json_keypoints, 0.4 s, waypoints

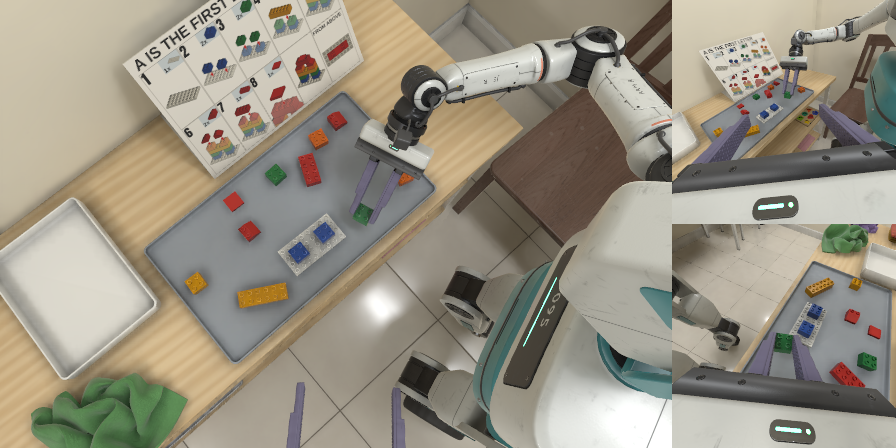R 432 -76 77, -2 72 -69, 100 2 0, 30. L 303 221 243, 41 -82 -41, -89 -46 2, 128. Camera 357 168 1029, 11 -20 -97, -86 -50 0
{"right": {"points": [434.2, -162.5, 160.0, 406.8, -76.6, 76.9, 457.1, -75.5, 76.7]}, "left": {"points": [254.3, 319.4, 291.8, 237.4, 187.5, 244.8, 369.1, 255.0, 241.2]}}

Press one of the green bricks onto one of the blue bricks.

{"right": {"points": [445.9, -114.2, 175.3, 459.8, -28.4, 91.8, 479.2, -34.0, 91.8]}, "left": {"points": [254.0, 319.3, 291.9, 237.1, 187.4, 245.0, 368.8, 254.9, 241.3]}}
